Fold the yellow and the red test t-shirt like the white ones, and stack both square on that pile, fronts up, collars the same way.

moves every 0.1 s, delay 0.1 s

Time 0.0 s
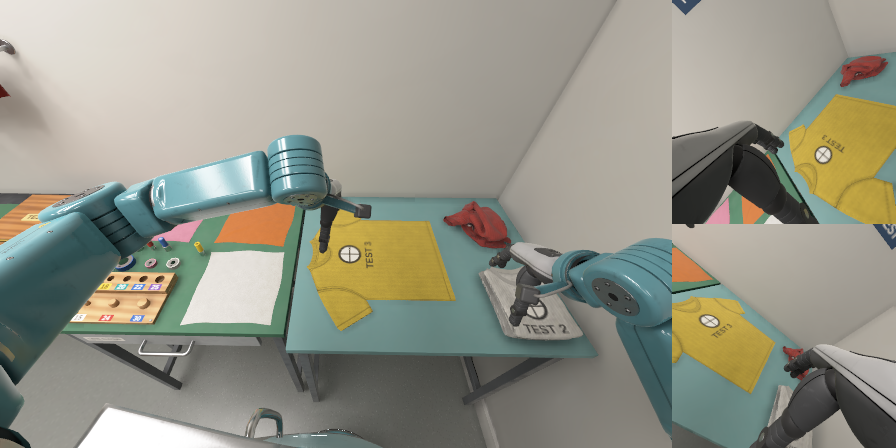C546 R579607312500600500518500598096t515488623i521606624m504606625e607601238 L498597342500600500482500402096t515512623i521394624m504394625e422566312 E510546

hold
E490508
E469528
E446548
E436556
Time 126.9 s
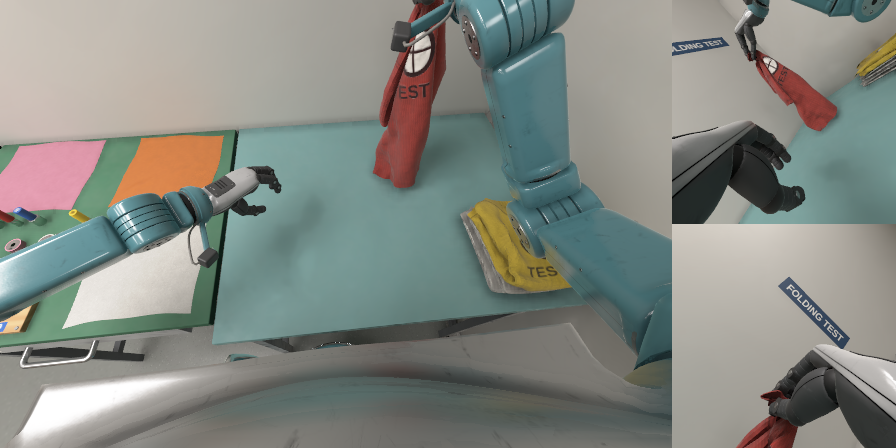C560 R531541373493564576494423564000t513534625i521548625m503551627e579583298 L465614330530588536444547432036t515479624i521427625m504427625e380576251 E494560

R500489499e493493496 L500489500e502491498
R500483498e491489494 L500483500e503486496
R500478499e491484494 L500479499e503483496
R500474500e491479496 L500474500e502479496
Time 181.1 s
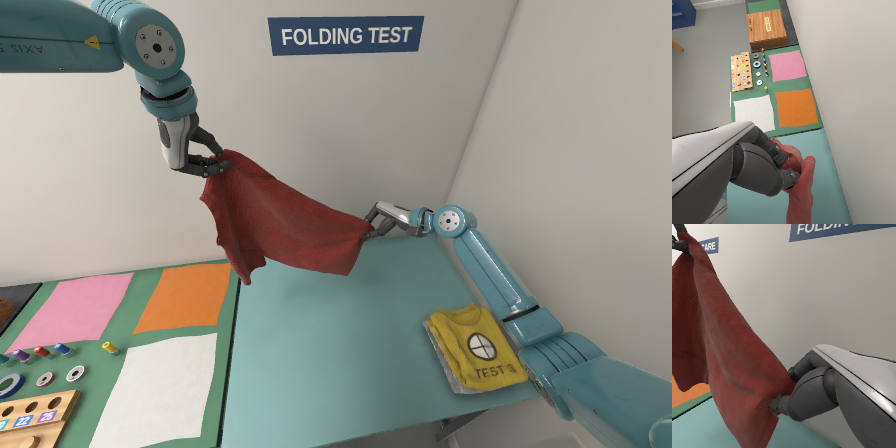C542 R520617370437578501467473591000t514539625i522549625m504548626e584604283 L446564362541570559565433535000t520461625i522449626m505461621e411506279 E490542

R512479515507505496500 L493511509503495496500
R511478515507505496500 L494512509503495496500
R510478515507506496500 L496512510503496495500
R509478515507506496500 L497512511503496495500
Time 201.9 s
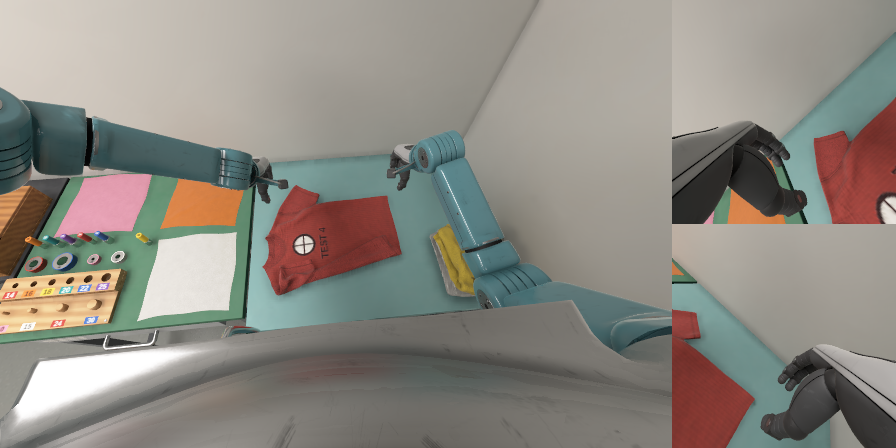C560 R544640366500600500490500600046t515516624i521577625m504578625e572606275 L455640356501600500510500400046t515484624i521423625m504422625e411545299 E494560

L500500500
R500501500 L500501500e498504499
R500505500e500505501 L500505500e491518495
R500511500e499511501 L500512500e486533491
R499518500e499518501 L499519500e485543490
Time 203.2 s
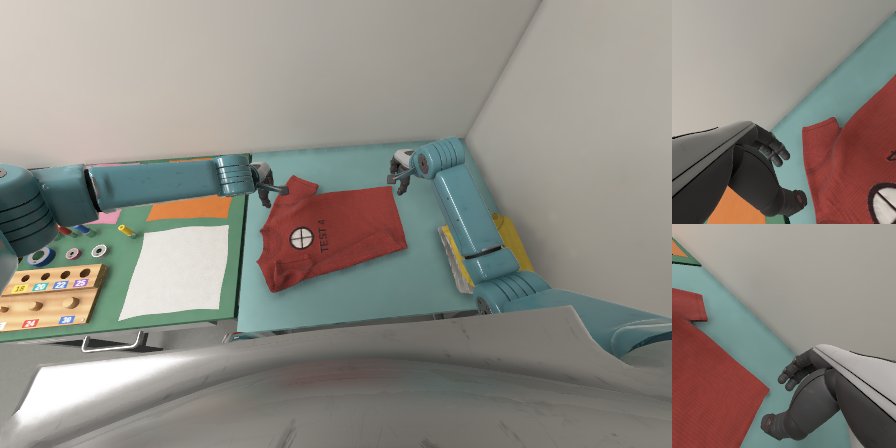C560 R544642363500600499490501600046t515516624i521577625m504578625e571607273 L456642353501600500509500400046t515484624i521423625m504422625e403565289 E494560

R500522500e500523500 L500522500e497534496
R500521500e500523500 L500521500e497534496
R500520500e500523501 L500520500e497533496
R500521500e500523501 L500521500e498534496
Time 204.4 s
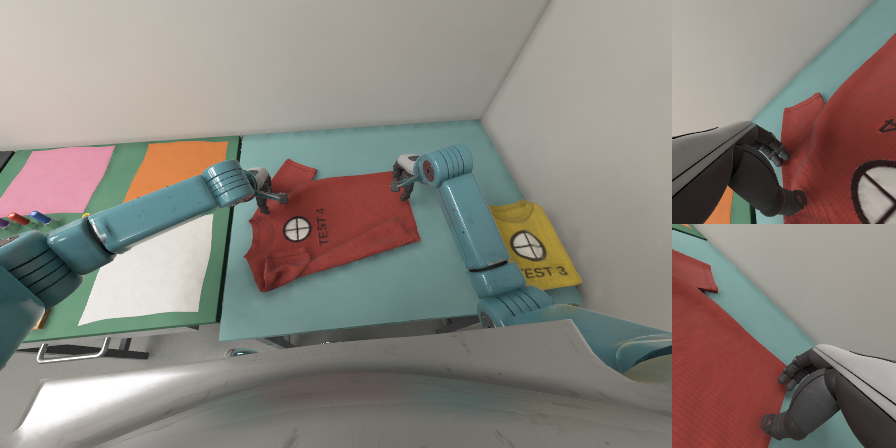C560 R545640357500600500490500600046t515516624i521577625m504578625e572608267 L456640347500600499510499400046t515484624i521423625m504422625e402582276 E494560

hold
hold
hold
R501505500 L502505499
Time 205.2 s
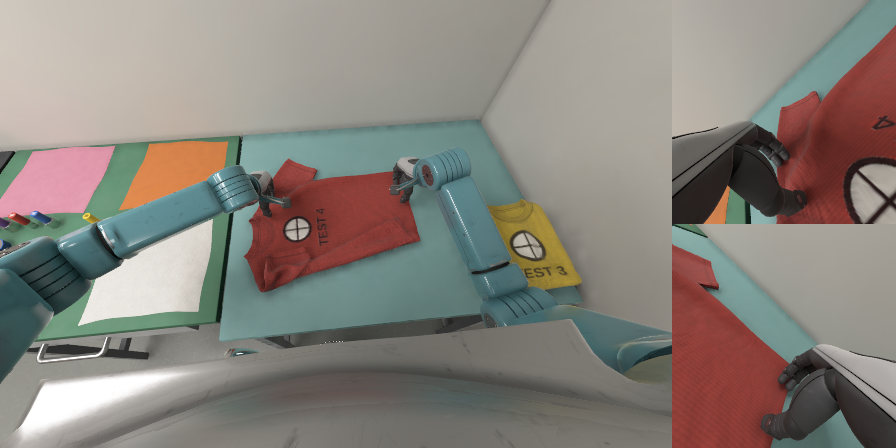C560 R545642357500600500490500600046t515516624i521577625m504578625e573608267 L457642346500600500510500400046t515484624i521423625m504422625e403584275 E494560

L500500500
hold
R500501500 L500502500
R500503500 L500503500
R500504500 L500504500
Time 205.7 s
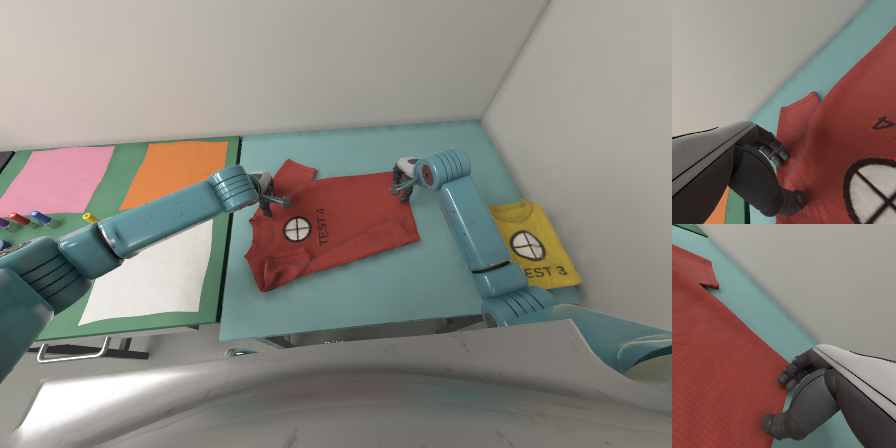C560 R545642357500600500490500600046t515516624i521577625m504578625e574608267 L457642346500600500510500400046t515484624i521423625m504422625e403584275 E494560

R500504500 L500504500
R500504500 L500505500
R500504500 L500505500
R500504500 L500505500
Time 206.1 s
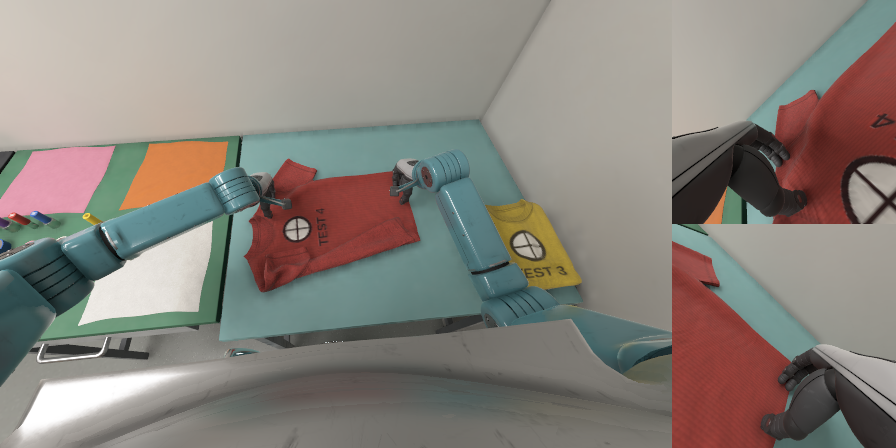C560 R545644357500600500490500600046t515516624i521577625m504578625e573608267 L457644347500600500510500400046t515484624i521423625m504422625e404584275 E494560

R500504500 L500506499
R500505500
L500505499
Ri500500501 Li500499501
Lm500500501
hold
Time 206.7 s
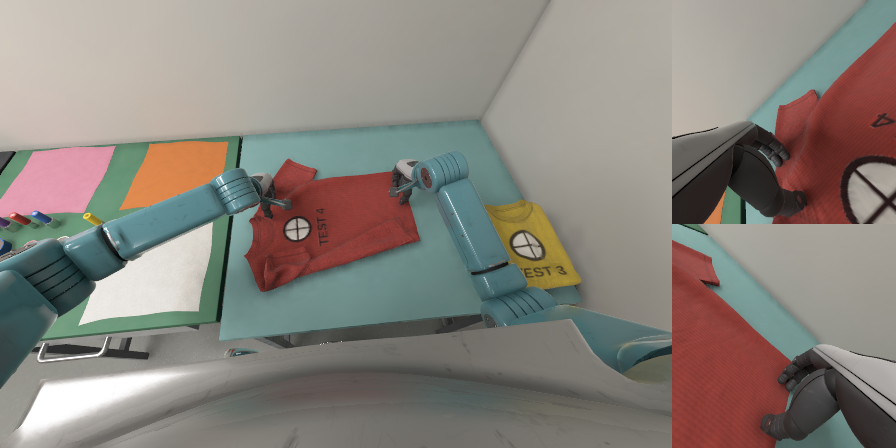C560 R545644358500600500490500600046t515516624i521577625m504577625e573608267 L457644347500600501510501400046t515484624i521423625m504423625e404584276 E494560

Ri499500500 Lt501499501
R500505499
Rt500503500i500496500m500498500 Lt501497500i500503500m500503500
Rt500505500i500495500m500495500 Lt501494500i500506500m500505500
Ri500494500 L500505499m500505500
Rt500505500i500494500m500496500 Lt500495500i500507500m500505500
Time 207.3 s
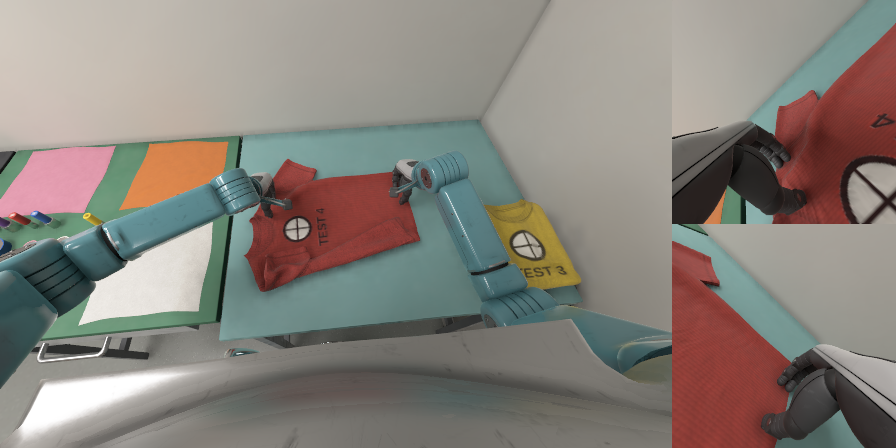C560 R545644358500600500490500600041t515518624i521574626m504574625e573609267 L457644347500600501509501400040t515482625i521426626m504426625e404584276 E494560

Rt500504500i500494500m500496500 L499505499t500495500i500507500m500505500
R500504500t500504500i500494500m500496501 Lt500495500i500507500m500505500
Rt500505500i500494500m500496501 Lt500494500i500507500m500505500
Rt500505500i500494500m500496500 Lt500494500i500507500m500505500
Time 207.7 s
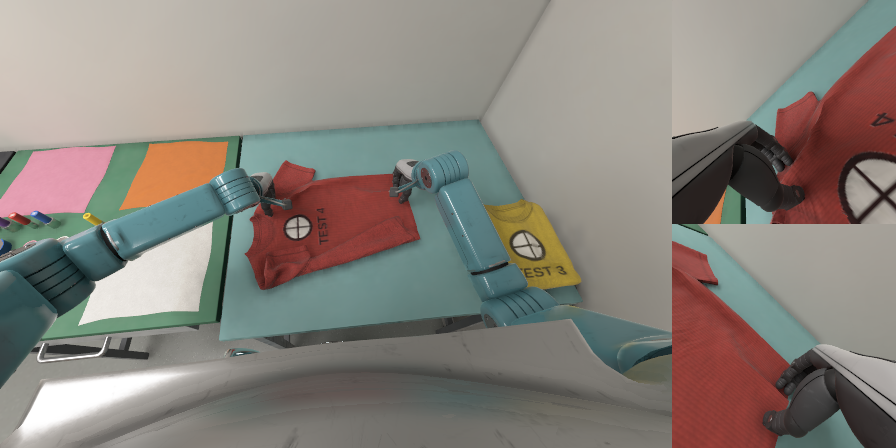C560 R545644358500600500490500600032t515521624i521567626m504569625e573608267 L457644347500600501509501400030t515478625i521434626m504432625e404584275 E494560

R500505499t500505500i500494500m500495500 L499504499t500494499i500507499m500505500
Rt500505500i500493500m500495500 Lt500493499i500508499m500505500
Rt500506500i500493500m500495500 Li500507500m500505500
Rt500506500i500493499m500495500 L500505500t500496500i500505500m500505500
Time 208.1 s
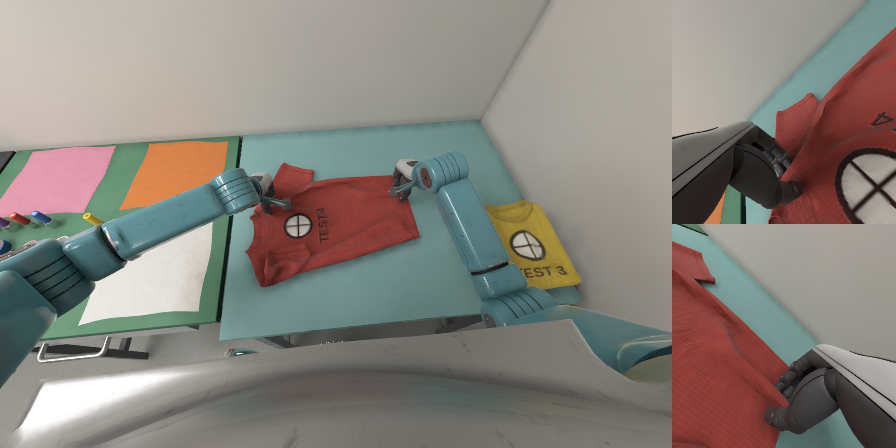C560 R545644358500600500490500600021t515526625i521560626m504563625e573609267 L457644347500600500509500400016t515471624i521442625m504438625e404584275 E494560

Rt500506499i500493499m500495500 Lt500496500i500506500m500505500
Rt500506499i500493499m500495500 Lt500496500i500506499m500505500
R500504500t500506500m500495500 Lt500495500i500506499m500505500
Ri500495500m500496500 Lt500495500i500506499m500505500
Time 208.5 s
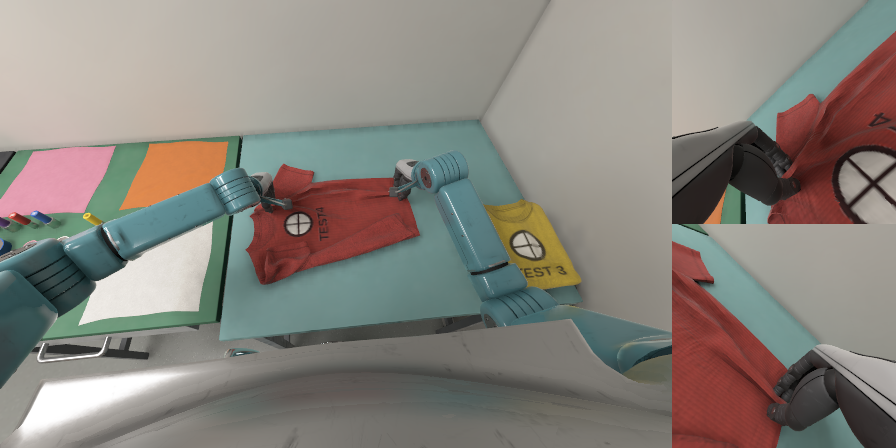C560 R545644357500600500490500600008t515531624i521553625m504557625e573608267 L458644347500600501510501400006t515468624i521449625m504445625e404584275 E494560

Rt500505500i500495499m500496500 L499505499t500494500m500505500
R501505500t500507499i500495499m500495500 Lt500498500m500505500
Rt500503499m500495500 Li500501500m500505500
Rm500495500 Lt501489497i499506498m500503499
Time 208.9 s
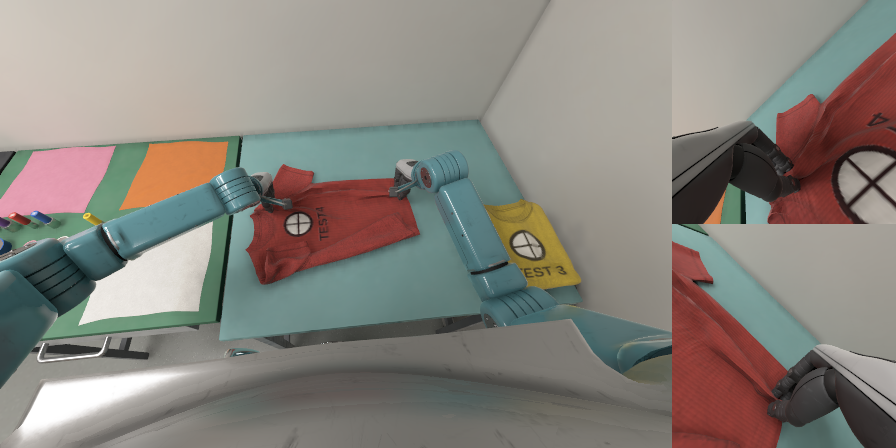C560 R545644358500600500490500600003t515533625i521550626m504552625e573608267 L458644347500600500509500400002t515467625i521451625m504449626e404584276 E494560

Rt500505499i500498500m500499500 L499505499t503473490i498515493m500507495
R500504499t502520494i499490496m501496497 Lt505461481i497524487m501511493
Rt504534486i497481490m501492494 Lt506458478i496527485m501512492
Rt505542478i496474485m501487492
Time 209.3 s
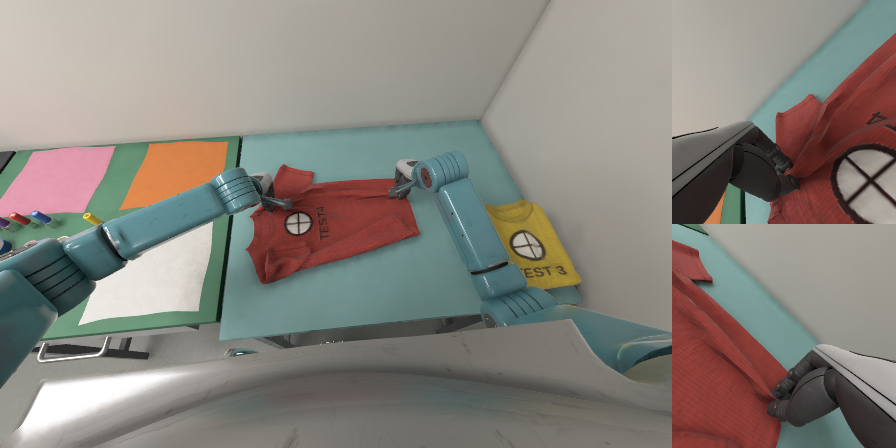C560 R545644357500600500490500600001t515533625i522548625m504550625e573608267 L458644347500600500509500400000t515465625i521451625m504451625e404584276 E494560

R500505500
Lt506458478m500512493
hold
R501504500
hold
Rt505541479
L499505499
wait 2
R500505500
L499504500
R500504500
L499505500
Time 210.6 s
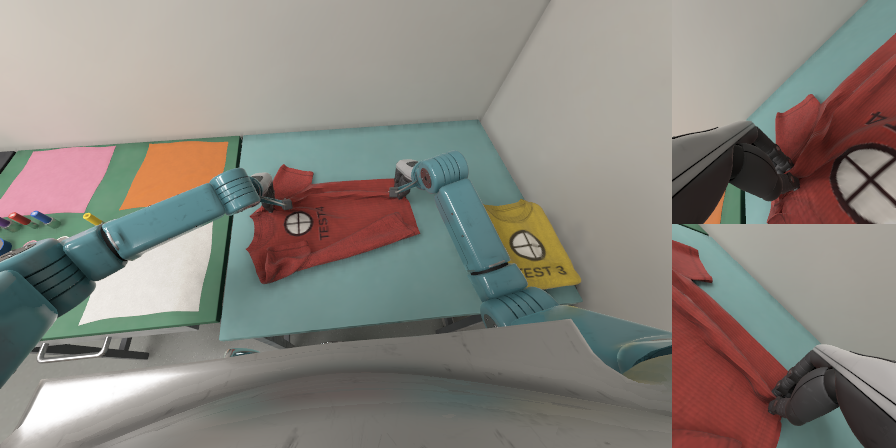C560 R545644357500600500490500600000t515535625i521549625m504550625e573609267 L457644347500600500509500400000t515465625i522451625m505452624e404584276 E494560

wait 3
L499504499
hold
hold
R501498500 L499498500
R501490500 L499491500
R500480501 L499480501
R500471501t505541478 L499471502
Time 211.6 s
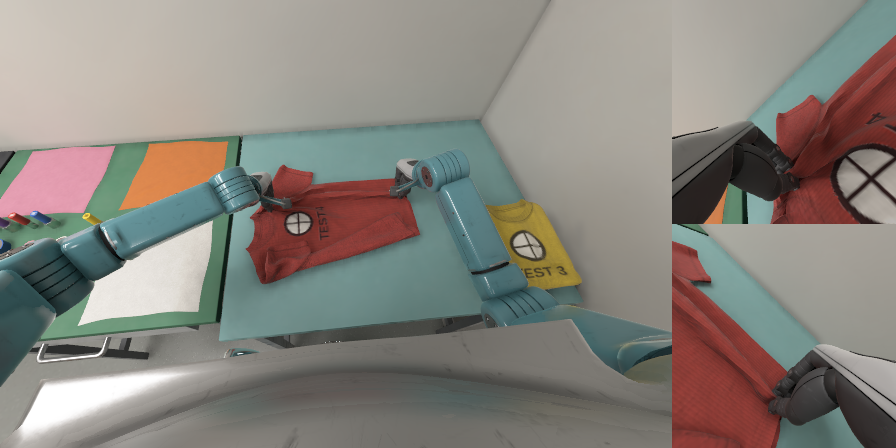C560 R545643357500600499490501600000t515535625i521549625m504550625e574608267 L457643346500600500510500400000t515465625i522451625m505452624e403584275 E494560

R500465502500501499500 L499465503
R500462503501501499500 L499463505
R500461505 L499462507501500501500e496483510
R500462506502500501500 L499462508502500501500
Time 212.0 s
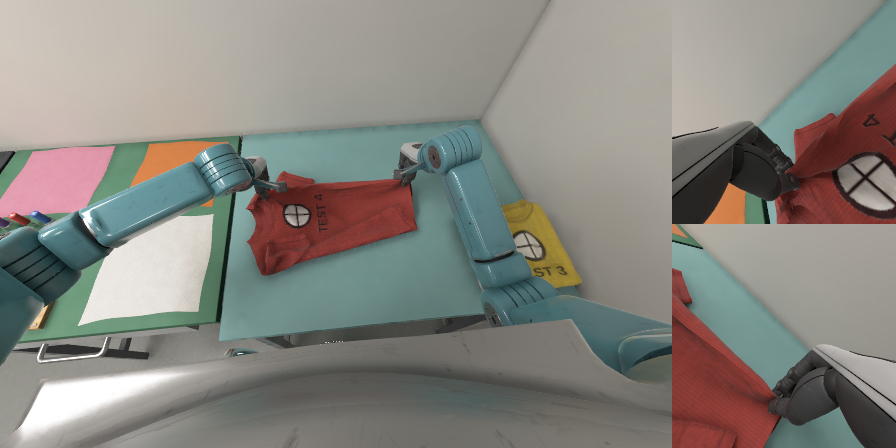C560 R545629358501600500491500600000t515535625i521549625m504550625e574606271 L457629348500600500510500400000t515465625i522451625m505453624e401579277 E494560

R500462509504500501500 L499462509504500501500
R499463511506500500500 L499463511505500501500
R499463512507500500500 L499463513506500500500
R499464513507500501500m501486492 L498464514507500500500
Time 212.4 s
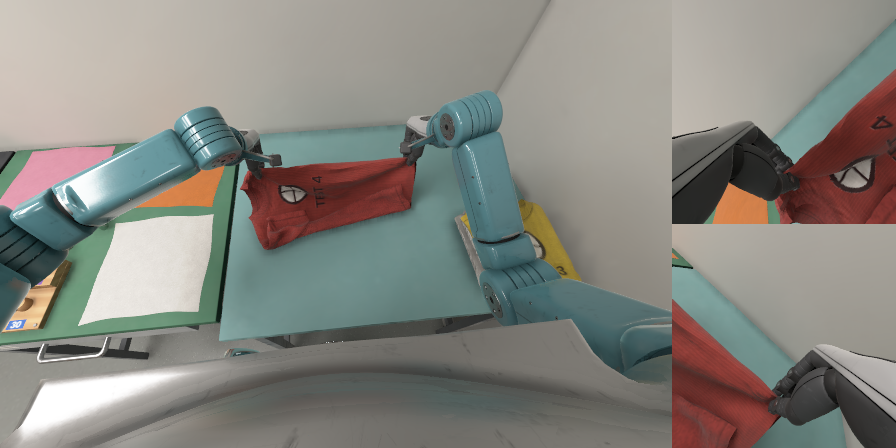C560 R545613361500600506491494599000t515535625i521549625m504551625e573603278 L456613352499600506509506401000t515464625i522451625m505453624e400573281 E494560

R499465515507500501500 L498465516508500501500
R498466516508500501500 L498465517509500501500e500485508
R498466517508500501500 L499466518508500501500e501485508
R498466517508500501500 L498466518508500501500e502486508
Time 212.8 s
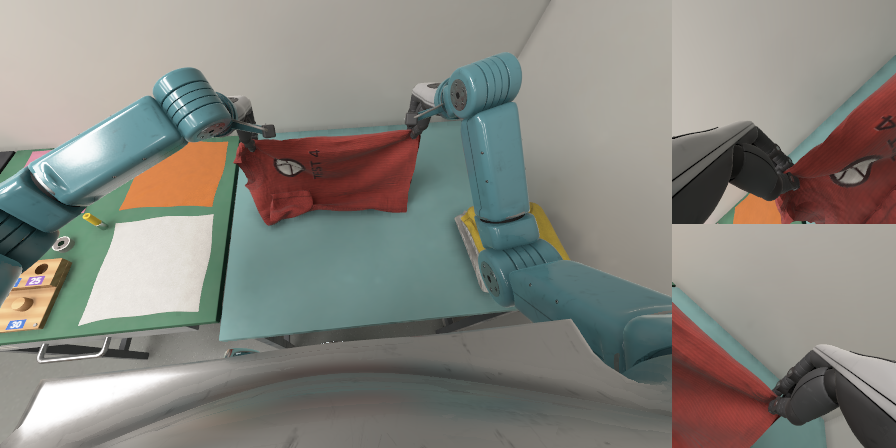C560 R544600367499599515491485599000t515536625i521549625m504551625e572599285 L456600358498599515509515402000t515464625i522451625m505453624e400568284 E494560

R498467518508500500500 L498467519508500501500e503487508
R498468520508500500500 L498468520508500501500
R498469522508499501500 L498469522508500500500
R498470523508499501500 L498469523508500500500
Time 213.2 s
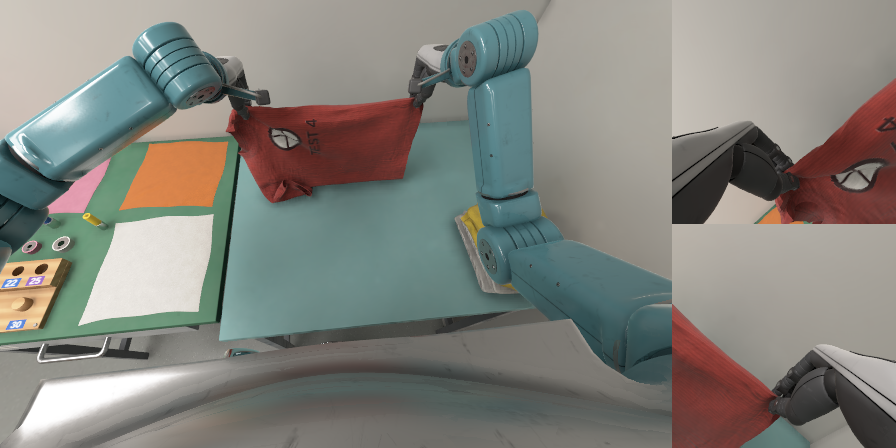C560 R544584376498596527492473596000t515536625i521549625m504550625e571593292 L455584367497596527509528404000t515464625i522451625m505453624e401562287 E494560

R498471523508500501500 L498470525507500501500
R497471524508500501500e501481516 L498472526507500501500
R498472526508500501500e507478516 L497473526508500501500
R498474527508500501500e504479515 L497473526508500501500
